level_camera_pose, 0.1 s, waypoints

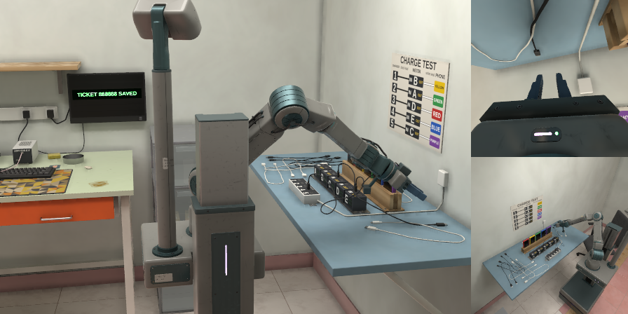R 578 575 1730, 82 58 3, 0 -6 100, 27. Base. Camera 670, 0 25 97, 100 0 0
R645644683582558503500494600027 B500500500

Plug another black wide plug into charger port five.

R650654678582557503498498600027
